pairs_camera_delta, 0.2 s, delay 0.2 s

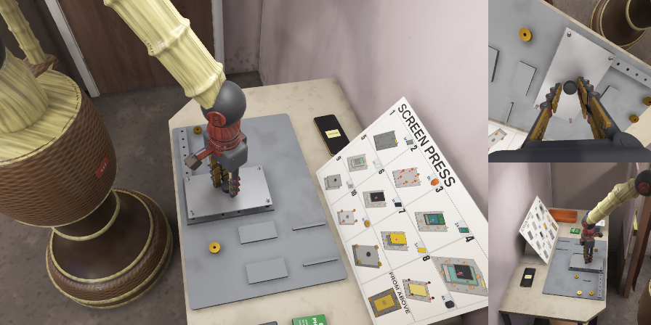R -42 54 830, -2 57 82, -65 -63 43, 36. Base. Camera 779, 2 -58 -82

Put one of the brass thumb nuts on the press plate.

position x=+0 y=+0 z=+1 rotation rx=+0.0 ry=-0.3 rz=-0.2 grip=+3 | base forward=+0 left=+0 turn_left=+0.0
